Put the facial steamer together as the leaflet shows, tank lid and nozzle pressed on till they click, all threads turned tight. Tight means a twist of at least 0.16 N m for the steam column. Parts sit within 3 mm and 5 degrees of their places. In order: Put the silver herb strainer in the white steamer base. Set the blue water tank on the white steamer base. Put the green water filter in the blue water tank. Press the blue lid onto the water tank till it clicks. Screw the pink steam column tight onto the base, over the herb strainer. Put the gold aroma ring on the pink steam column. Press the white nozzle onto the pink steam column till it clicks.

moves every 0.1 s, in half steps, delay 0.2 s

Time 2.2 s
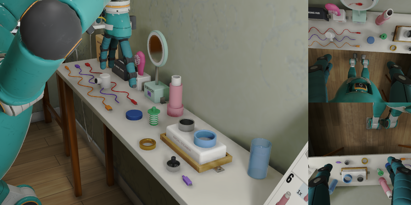C524 R481580463499600500450500586126t500425646i512574647m488574647e462536392 L468567544499600500551500414126t500575645i512426647m488426647e415529592

hold
R500494500e491488500 L500494500e508506502
R498478499e475460500 L498478499e518510505
R498462499501500498500e461434504 L498460499501500498500e521502503
R498450499e455422507 L498450499e519492499
R500448500e455420512 L498448499e516486495
R502454501e458422514 L500454500e513484493
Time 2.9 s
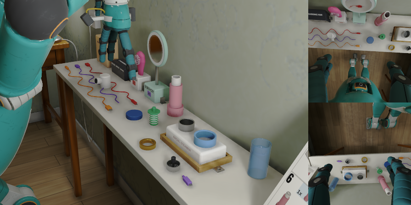C524 R481572462500600500450500586126t500425646i512574647m488574647e455524393 L467559544500600500551500414126t500575645i512426647m488426647e419529592

R502466501e465426515 L502466501e511486497
R502484501499500502500e472440514 L504486502499500502500e511496501
R502498501e483468511 L504502502e508506502
hold
hold
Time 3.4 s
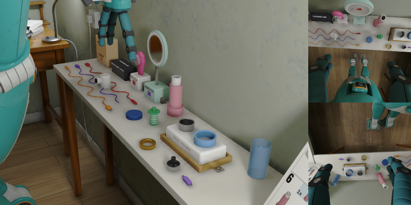C524 R481565463499600500450500587126t500425646i512574647m488574647e446507396 L468552544499600500551500414126t500575645i512426647m488426647e421527591

hold
hold
L500498500 B500500506
R500500500 B500500521
B500500537
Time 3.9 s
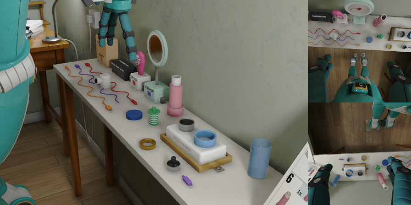C524 R481565463499600500449500586126t500425646i512574647m488574647e447507397 L467552545499600500551500414126t500575645i512426647m488426647e421527592

B500500544
B500500538
B500500522
hold
hold
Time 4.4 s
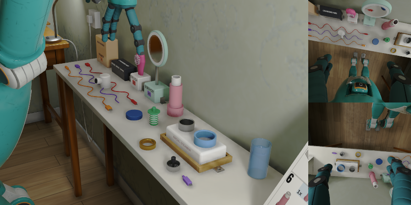C524 R483565477499600500439500579126t500425646i512574647m488574647e458507407 L459552556499600500562500421126t500575645i512426647m488426647e407527597

hold
hold
R501502498t500501500i500499500m500499500 L497500501
R508518493t500509500i500491500m500491500e520520488 L485500499e484490507
R519536486t500512500i500488500m500488500e544542478 L467500493e469478515
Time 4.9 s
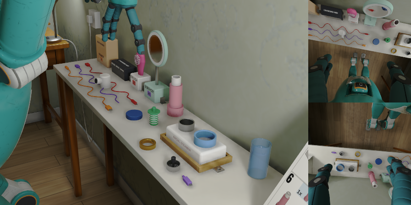C524 R483565476499600500439500579126t500426646i512573647m488573647e457508407 L459552556499600500562500421126t500575645i512426647m488426647e407527597

R533558477t500511500i500489500m500489500e555560471 L448500490e453468520
R540574472500498500500t500508499i500490499m500490499e546560470 L433500488e440462522
R544582470t500507500i500489500m500489500e525546475 L422500489e435464523
R545586468499498497500t500506500i500489500m500489500 L415500488e439476524
R544588465t500506500i500488500m500488500 L414500487
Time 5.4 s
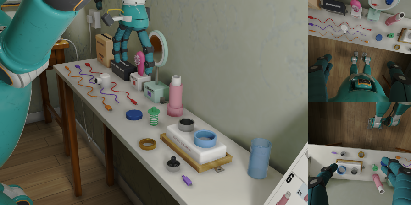C524 R492581471499600500438499578098t500441646i512556647m488556647e468521400 L444552553500600500562500421126t500575645i512426647m488426647e394519602

R546588466t500507500i500489500m500489500 L416500486
R546586466498498499500t500508500i500489500m500489500 L423500487
R546588466t500508500i500488500m500488500 L431500489
R545588468501498498500t500509500i500488500m500488500 L446500491
R545586468t500509500i500488500m500488500 L463500493500500500500
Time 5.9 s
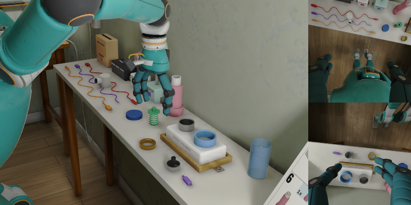C524 R504606462499600500437500577072t500451646i512540647m488540647e471525399 L423553550500600500562500421126t500575645i512426647m488426647e381517607

R544582470t500509500i500488500m500488500 L481500497
R540576472498498499500t500510500i500487500m500487500
R530560478t500512500i500494500m500494500
R518542485t500512500i500494500m500494500
R508520493t500513500
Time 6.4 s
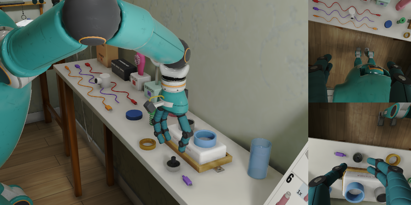C524 R515627454499600500436500577040t500465646i512523647m488523647e478534399 L418552549500600500562500421126t500575645i512426647m488426647e378516608

Rt500504499i500496499m500496499
Rt500515495i500487496m500487496
Rt500504499i500498499m500498499
R499502502t500506499i500497499m500497499
R498512504501500498500t500500502i500499502m500499502
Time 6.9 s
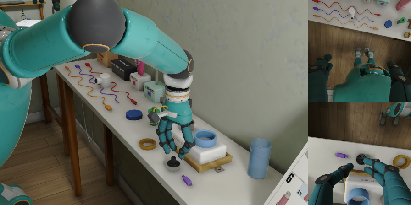C524 R516630453500600500436500577014t500482643i512513645m488513645e479535399 L418552549500600500562500421126t500575645i512426647m488426647e378516608

R496524507t500501502i500498502m500498502
R497526505t500502501i500498501m500498501
R499522502t500504500i500495500m500495500
Rt500505500i500495500m500495500
Rt500504500i500495500m500495500
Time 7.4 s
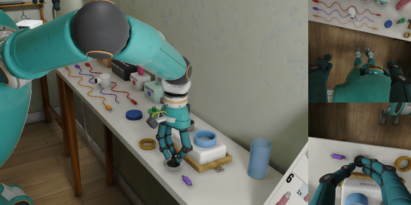C524 R516635454500600500436500577012t500483645i512512647m488512647e481539399 L418552549500600500562500421126t500575645i512426647m488426647e378516608

R501500498t500504500i500495500m500495500
Rt500505500i500495500m500495500
Rt500501499i500498499m500499499
Rt500501499m500499499
hold
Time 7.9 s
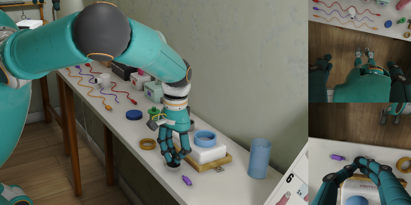C524 R516635454500600500436500577002t500488646i512507647m488507647e481539399 L418552549500600500562500421126t500575645i512426647m488426647e378516608

Rt500503499i500498499m500498499
R499496502
R499480502500498500500
R503460504500496500500
R504440514500494500500
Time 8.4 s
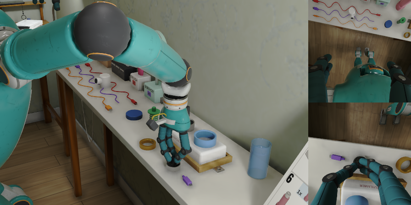C524 R516633454500600500435500576002t500488645i512507647m488507646e481538399 L418552549500600500562500421126t500575645i512426647m488426647e378516608

R508426527500492500500
R513426546500490500500
R521438566502490501500
R527460579502490501500
R529478584500490500500e576620549
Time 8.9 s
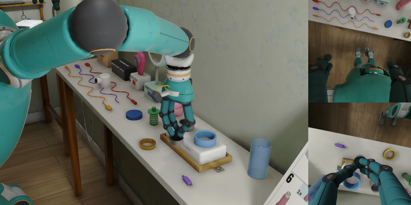C524 R519616464501600501429500571002t500488645i512507647m488507646e483541400 L417552549500600500562500421126t500575645i512426647m488426647e378516608

R528494586500492500500
R526502581500492500500
R517510560500494500500
R511512538498496499500
R506508519
